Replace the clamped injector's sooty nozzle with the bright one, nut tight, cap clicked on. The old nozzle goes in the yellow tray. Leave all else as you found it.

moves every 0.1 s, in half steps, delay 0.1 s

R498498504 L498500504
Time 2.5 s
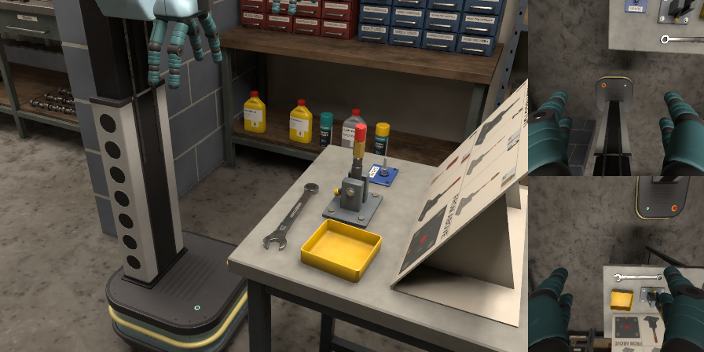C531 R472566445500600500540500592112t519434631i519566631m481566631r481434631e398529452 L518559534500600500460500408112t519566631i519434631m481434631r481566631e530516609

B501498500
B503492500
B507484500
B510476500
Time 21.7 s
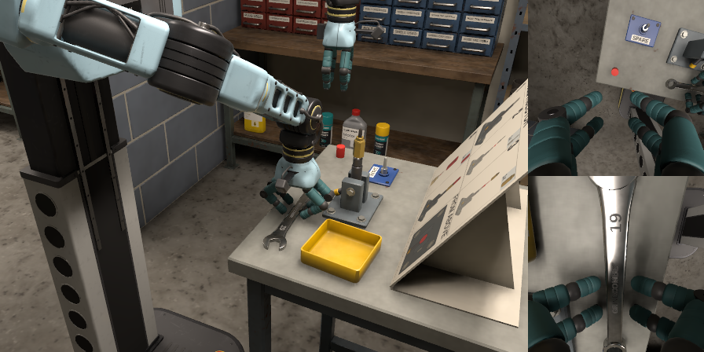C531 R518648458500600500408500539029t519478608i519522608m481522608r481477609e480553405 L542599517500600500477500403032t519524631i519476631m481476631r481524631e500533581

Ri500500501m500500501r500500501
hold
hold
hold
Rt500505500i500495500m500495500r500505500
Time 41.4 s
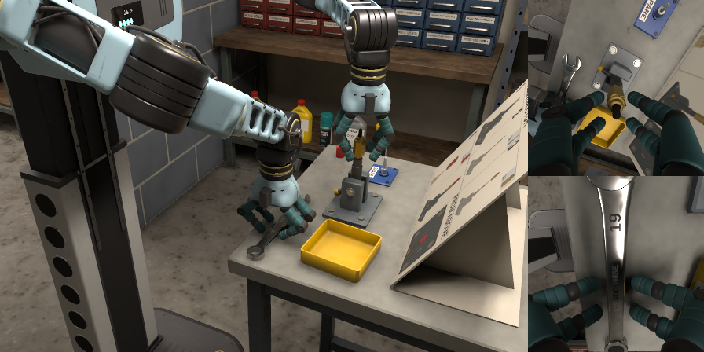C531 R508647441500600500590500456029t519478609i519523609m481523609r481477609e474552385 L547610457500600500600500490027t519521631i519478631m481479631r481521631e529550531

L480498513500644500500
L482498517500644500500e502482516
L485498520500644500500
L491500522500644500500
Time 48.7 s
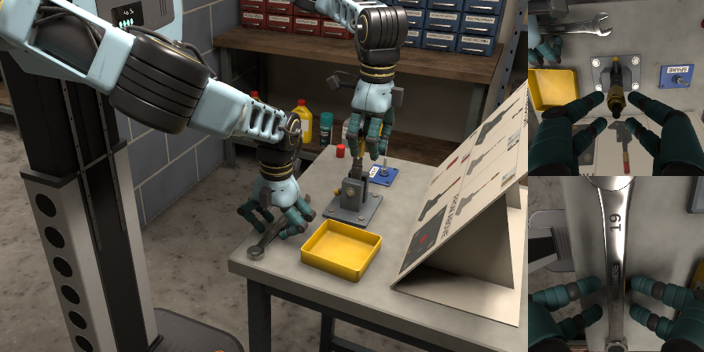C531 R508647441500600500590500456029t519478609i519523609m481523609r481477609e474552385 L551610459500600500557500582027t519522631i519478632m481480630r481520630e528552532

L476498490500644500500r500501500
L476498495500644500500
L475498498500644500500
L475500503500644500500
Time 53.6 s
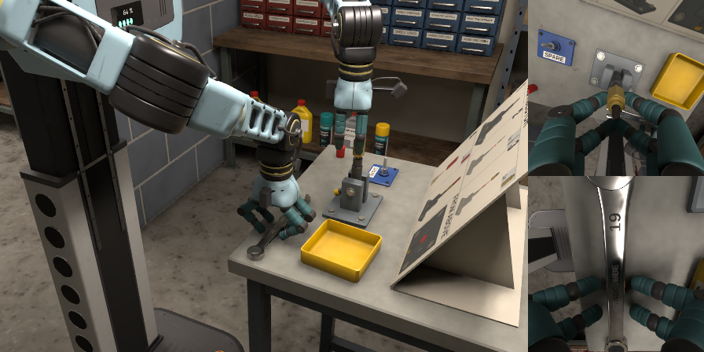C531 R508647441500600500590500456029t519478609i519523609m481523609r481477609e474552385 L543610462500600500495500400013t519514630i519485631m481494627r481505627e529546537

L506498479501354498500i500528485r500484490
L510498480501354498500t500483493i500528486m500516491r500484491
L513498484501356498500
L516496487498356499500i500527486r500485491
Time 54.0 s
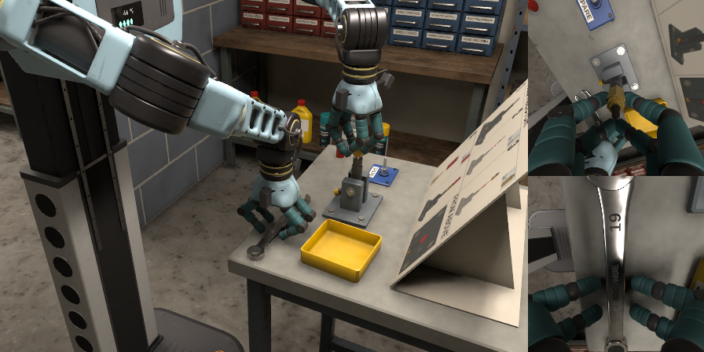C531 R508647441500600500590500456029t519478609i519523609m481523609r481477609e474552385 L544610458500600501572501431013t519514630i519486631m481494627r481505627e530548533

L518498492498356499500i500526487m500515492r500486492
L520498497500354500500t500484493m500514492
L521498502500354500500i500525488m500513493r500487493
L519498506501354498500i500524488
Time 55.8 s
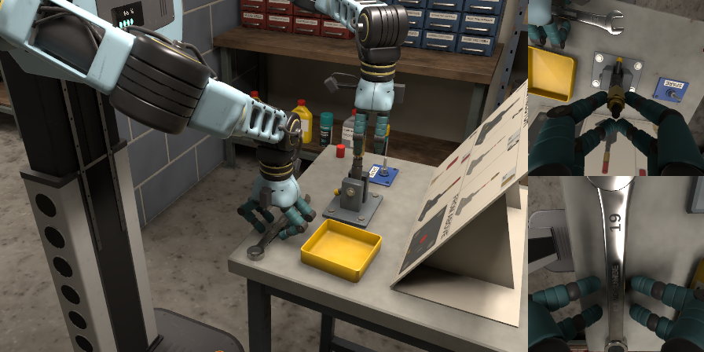C531 R508647441500600500590500456029t519478609i519523609m481523609r481477609e474552385 L552610460500600500526501596017t519517631i519483631m481493628r481508628e528552533

L496498498503506499500t500506500i500495500m500489502r500511502
L496498494501538498500t500503500i500497500m500490503r500510503
L492498488501574498500m500493502r500507502
L489500485500610500500m500495502
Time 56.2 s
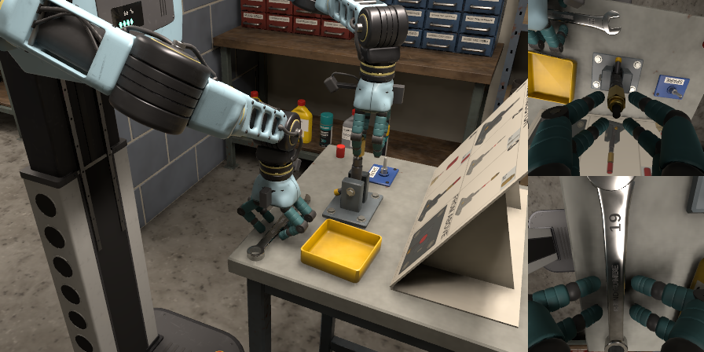C531 R508647441500600500590500456029t519478609i519523609m481523609r481477609e474552385 L552610460500600500537500593027t519522631i519479631m481482630r481518630e528552533

L483498484500630500500m500497501r500503501
L480498485500640500500
L476498490500644500500
L474498494500644500500
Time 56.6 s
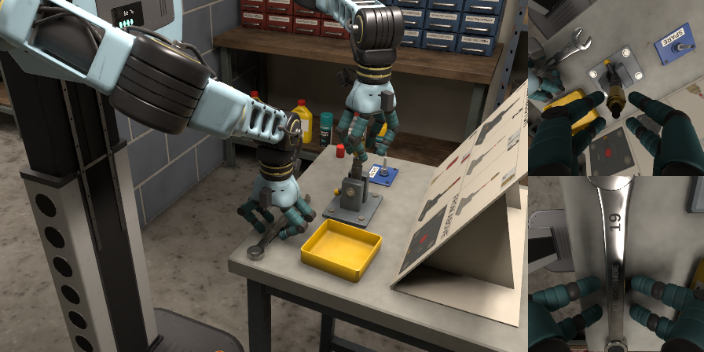C531 R508647441500600500590500456029t519478609i519523609m481523609r481477609e474552385 L549610457500600500590500543028t519522631i519478631m481479631r481521631e529551531

L474498500500644500500
L474498505500644500500
L477498508500644500500
L478500513500644500500
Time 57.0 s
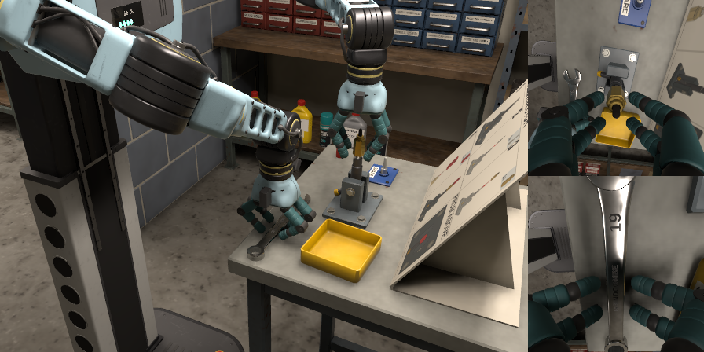C531 R508647441500600500590500456029t519478609i519523609m481523609r481477609e474552385 L545610457500600500592500461028t519522631i519478631m481479631r481521631e529549532

L481500516500644500500
L485500520500644500500
L491498522500644500500
L495498524500642500500e500480522
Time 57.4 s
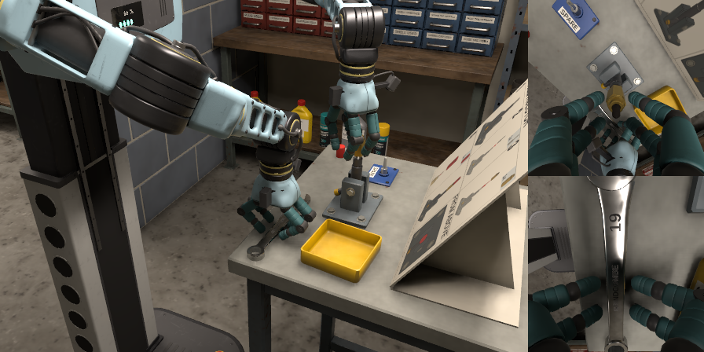C531 R508647441500600500590500456029t519478609i519523609m481523609r481477609e474552385 L543610460500600500532500405028t519522631i519478631m481479631r481521631e529548534

L499498523500644500500
L504498521500644500500
L510498519500644500500
L513498516500644500500
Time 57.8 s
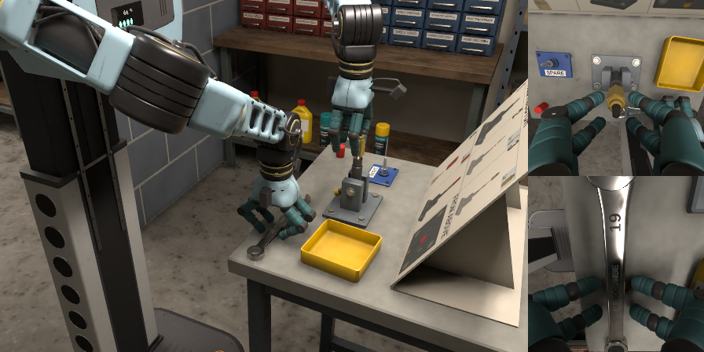C531 R508647441500600500590500456029t519478609i519523609m481523609r481477609e474552385 L543610464500600500451500413028t519522631i519478631m481479631r481521631e529545538

L516500513500644500500
L518500509500644500500
L519498506500644500500
L522498500500644500500
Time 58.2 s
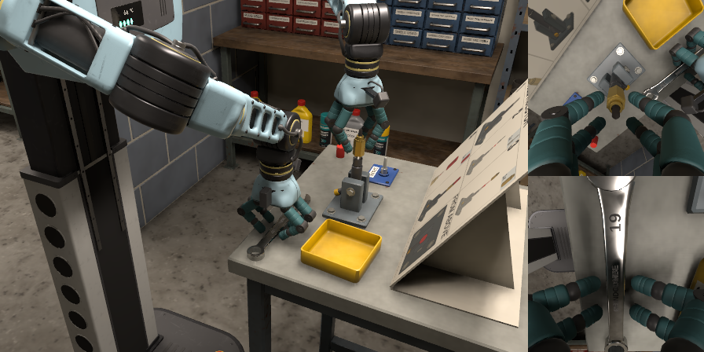C531 R508647441500600500590500456029t519478609i519523609m481523609r481477609e474552385 L546610466500600500402500479028t519522631i519478631m481479631r481521631e529543540

L519498495500640500500
L516498492500624500500
L512498492500602500500
L505498493501566498500
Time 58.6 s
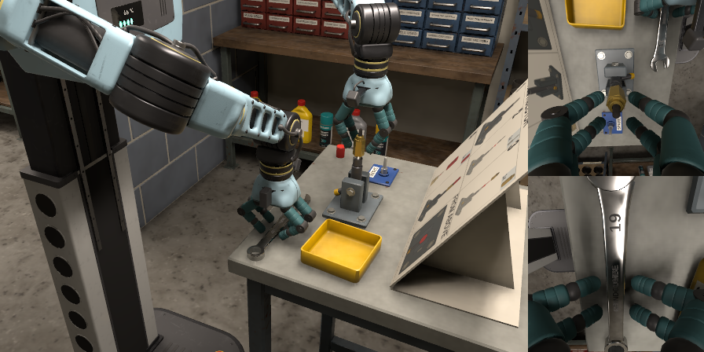C531 R508647441500600500590500456029t519478609i519523609m481523609r481477609e474552385 L550610465499600500416499554028t519522631i519478631m481479631r481521631e530542538

hold
hold
hold
hold
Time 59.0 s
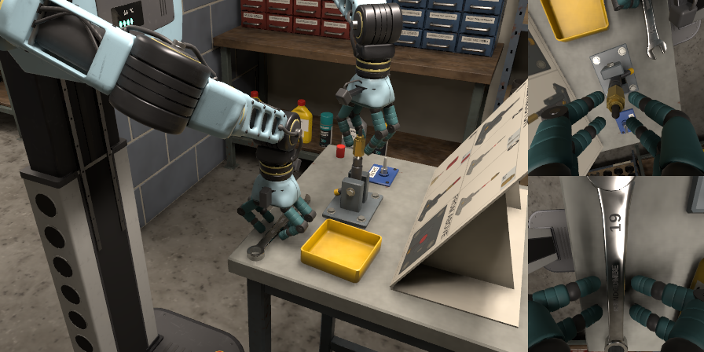C531 R508647441500600500590500456029t519478609i519523609m481523609r481477609e474552385 L551610465500600500429500571028t519522631i519478631m481479631r481521631e530542537

L498500499t500496500i500505500m500505500r500495500
hold
Lt500496500i500505500m500505500r500495500
Lt500496500i500505500m500505500r500495500
Lt500496500i500504500
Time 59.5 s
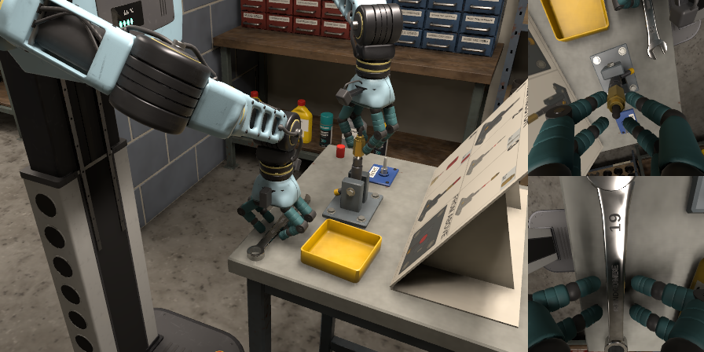C531 R508647441500600500590500456029t519478609i519523609m481523609r481477609e474552385 L551610465500600500429500571019t519518631i519483631m481484631r481517631e530542537

Lt500496500i500501500
Lt500492497i500515494m500513495r500487495
L497498501500496500500t500484492i500528485m500525486r500475486
L495498502500468500500t500481490i500532481m500527483r500473483
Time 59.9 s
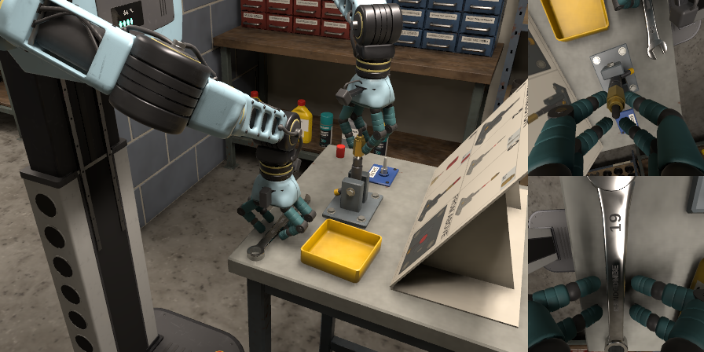C531 R508647441500600500590500456029t519478609i519523609m481523609r481477609e474552385 L551610465500600500429500571014t519515631i519485631m481492629r481509629e530542537

L489498506500432500500t500484493i500528485m500517490r500483490e499494508
L482498508498396499500t500485493i500526486m500516491r500484491e498498510
L477496508498374499500t500484493i500527486m500517490r500483490
L475496503500362500500
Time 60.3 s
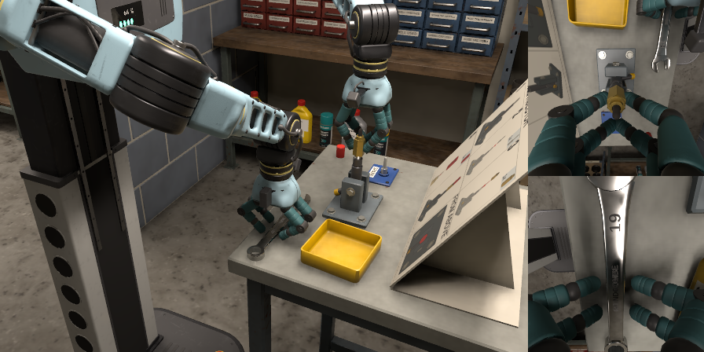C531 R508647441500600500590500456029t519478609i519523609m481523609r481477609e474552385 L549610466500600500407500537013t519515630i519486631m481495627r481505627e530542538

L475496498500356500500
L474496494500354500500
L476496490500354500500
L478498485500354500500
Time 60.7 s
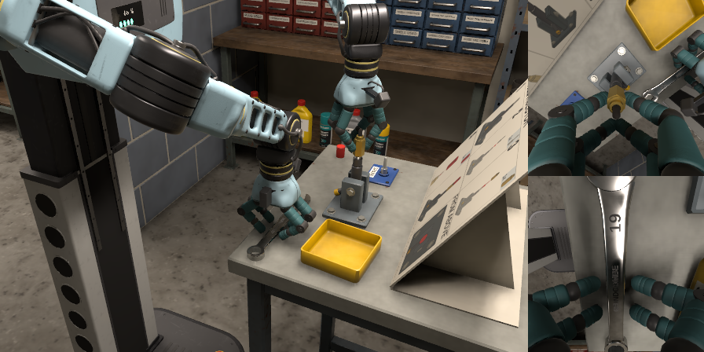C531 R508647441500600500590500456029t519478609i519523609m481523609r481477609e474552385 L545610466500600500410500456013t519515630i519486631m481495627r481505627e529543540

L482498482500354500500
L485496479498354499500
L490496477498354499500
L496496477500356500500e503508476
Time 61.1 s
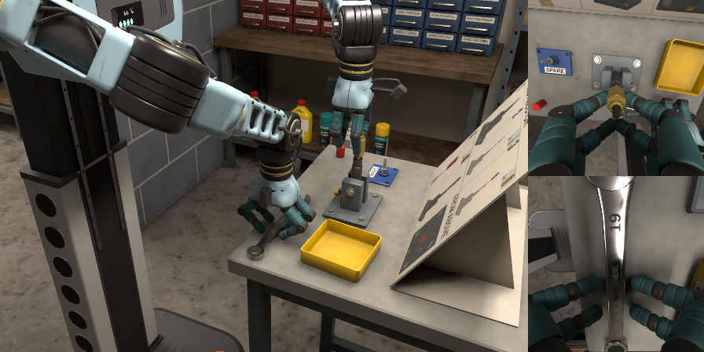C531 R508647441500600500590500456029t519478609i519523609m481523609r481477609e474552385 L543610463500600500474500403013t519515630i519486631m481495627r481505627e529546538

L501496477500356500500e504504474
L507496477500354500500
L511496479501354498500
L514498482501354498500
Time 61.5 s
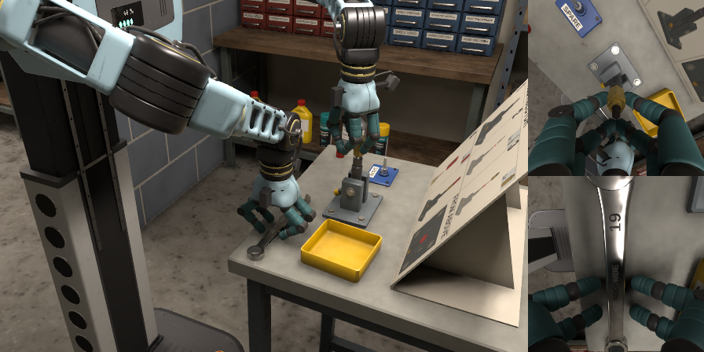C531 R508647441500600500590500456029t519478609i519523609m481523609r481477609e474552385 L543610459499600500556500417013t519515630i519485631m481495627r481505627e530547534

L516498487501356498500
L519496490501356498500
L521496496500354500500
L521496502500354500500
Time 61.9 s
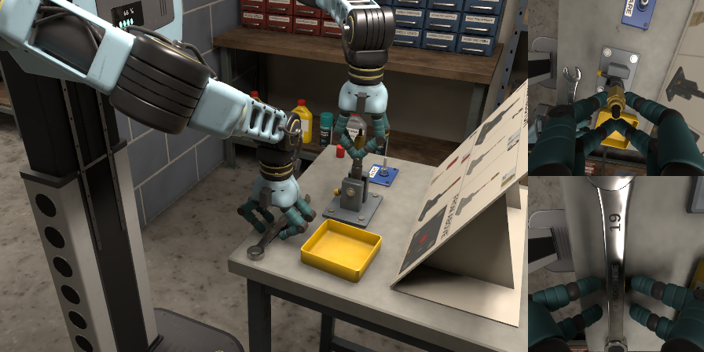C531 R508647441500600500590500456029t519478609i519523609m481523609r481477609e474552385 L547610457500600500599500487013t519515630i519486631m481495627r481505627e529549531

L521496506501354498500
L517496511501356498500
L516496515501358498500t500485493i500527486m500516491r500484491
L511496515500374500500
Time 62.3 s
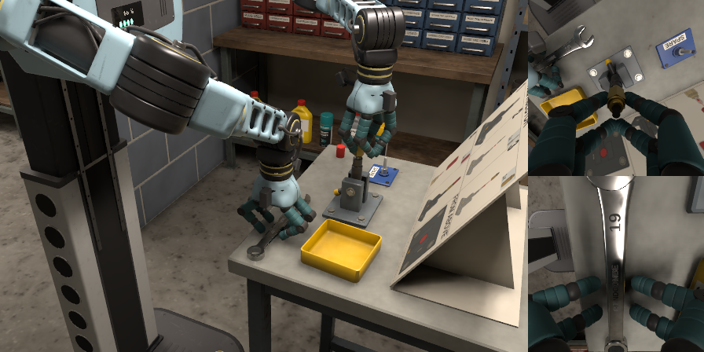C531 R508647441500600500590500456029t519478609i519523609m481523609r481477609e474552385 L550610458500600500575500566013t519515630i519486631m481495627r481505627e529551531

L507496516500396500500
L503496510500434500500
hold
hold
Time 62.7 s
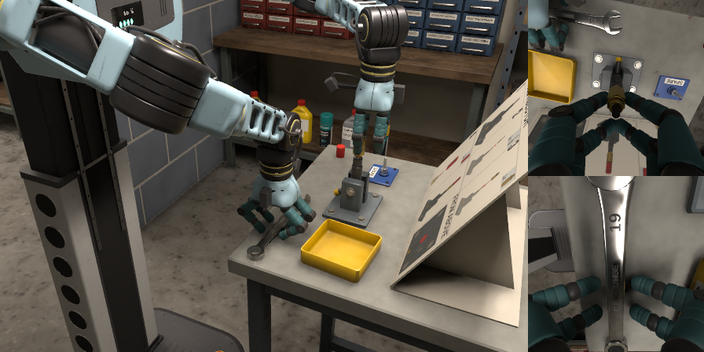C531 R508647441500600500590500456029t519478609i519523609m481523609r481477609e474552385 L552610460500600500528500596013t519515630i519486631m481495627r481505627e528553533

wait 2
Lt500492497i500514494m500509496r500491496
Lt499500500i500499500m500501500r500501500
Lt500502500i500498500m500498500r500502500
Lt500504500i500496500m500496500r500504500
Lt500506500i500495500m500490501r500508501
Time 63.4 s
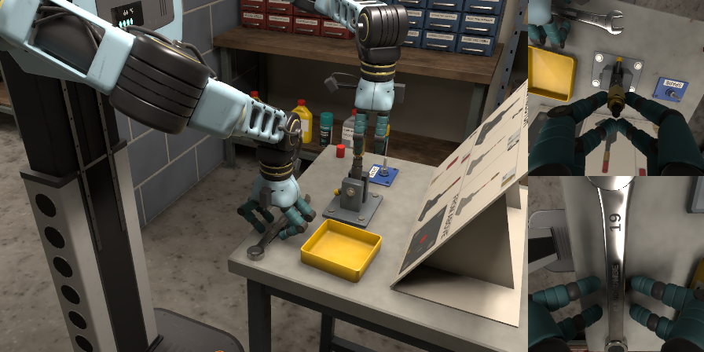C531 R508647441500600500590500456029t519478609i519523609m481523609r481477609e474552385 L552610460500600500526500596017t518516630i519484631m481494628r481508628e528553533

L496500498500506500500t500506501i500495500m500489502r500510502
L494500493500538500500t500502501i500497500m500490502r500510502
L489500489500576500500m500493502r500508502
L487498484500610500500t500499500m500495501
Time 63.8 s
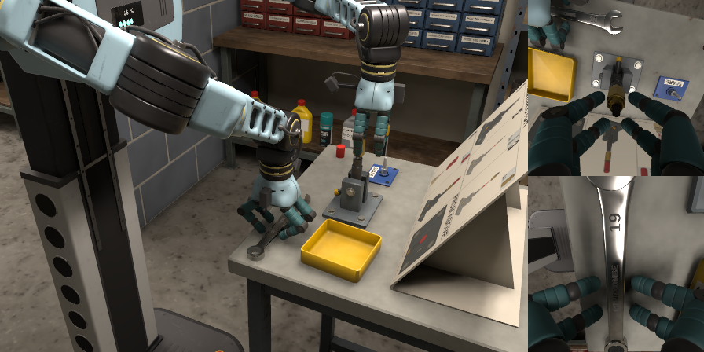C531 R508647441500600500590500456029t519478609i519523609m481523609r481477609e474552385 L552610460500600500531500595027t519522631i519479631m481484630r481516630e528553533

L483498484501630498500m500497501
L480498485501640498500
L476498490500644500500
L474498494500644500500e505482498
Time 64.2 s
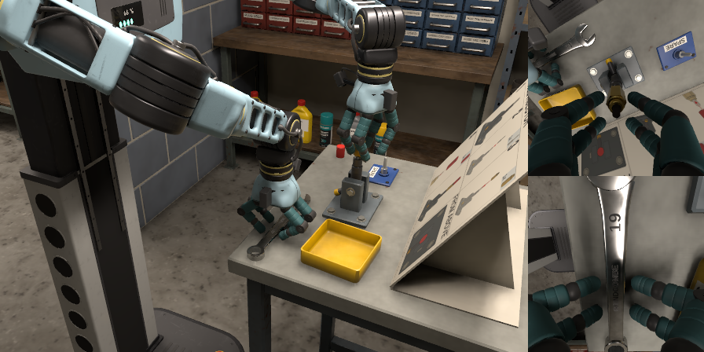C531 R508647441500600500590500456029t519478609i519523609m481523609r481477609e474552385 L550610457500600500585500553027t519521631i519479631m481479631r481521631e529552531

L474498500500644500500
L474500505500644500500
L477498510500644500500
L478498513500642500500
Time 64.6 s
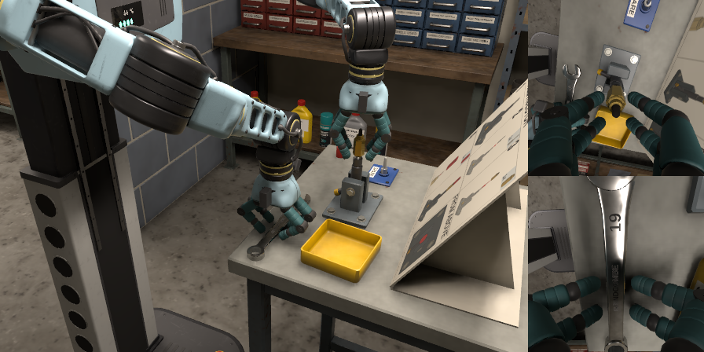C531 R508647441500600500590500456029t519478609i519523609m481523609r481477609e474552385 L546610457500600500596500471027t519521631i519479631m481479631r481521631e529549531

L482498517500642500500
L485498520500644500500
L491498522500644500500
L495500524500644500500
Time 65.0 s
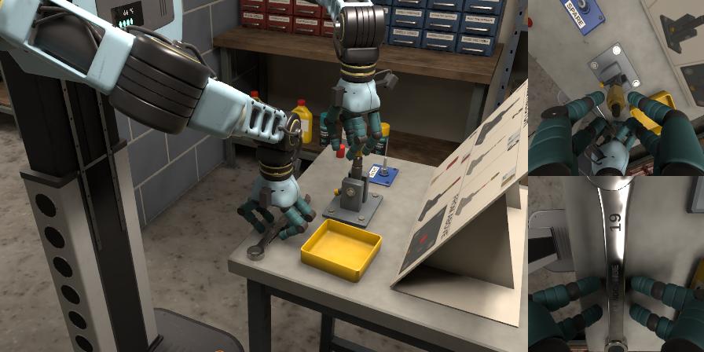C531 R508647441500600500590500456029t519478609i519523609m481523609r481477609e474552385 L543610459500600500542500409027t519521631i519479631m481479631r481521631e529547534

L500500522500644500500
L504498521500644500500
L510498519500644500500
L512498518500644500500
